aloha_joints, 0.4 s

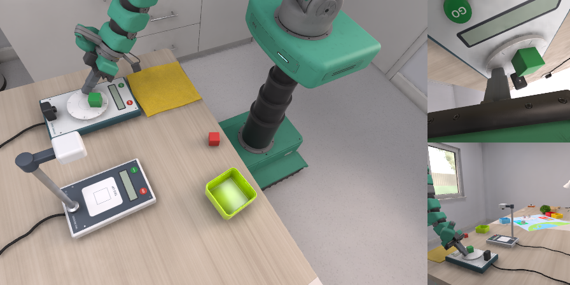R joints 15 18 2 27 -38 -9 28, 693 -107 58, 68 11 -73, 4 98 18, 0. Torso joints 329. Camera 691 509 685, -33 -41 -85, -87 48 11
[0.270, 0.316, 0.027, 0.477, -0.659, -0.165, 0.488, 0.00, 0.329]

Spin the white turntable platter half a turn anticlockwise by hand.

[0.247, 0.327, 0.053, 0.455, -0.714, -0.145, 0.522, 0.00, 0.329]
